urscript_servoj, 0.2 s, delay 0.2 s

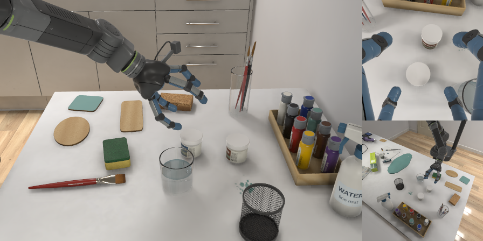R joints -149 -41 -113 110 77 -43 42, 626 180 921, 74 5 -67, -40 -78 -49, 110, tips 0 -63 147, 63 0 147, 0 63 147, -63 0 147. Camera 600 -590 1375, 1 84 -55, 100 -2 -1
servoj([-2.5983, -0.7214, -1.9770, 1.9156, 1.3400, -0.7426, 0.7361])
rq_move(68)
set_thumb([0.000, -0.063, 0.147])
set_index([0.063, 0.000, 0.147])
set_middle([0.000, 0.063, 0.147])
set_ring([-0.063, 0.000, 0.147])

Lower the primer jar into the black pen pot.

servoj([-2.6259, -0.7666, -2.0146, 1.9178, 1.2020, -0.7459, 0.8826])
set_thumb([0.000, -0.063, 0.146])
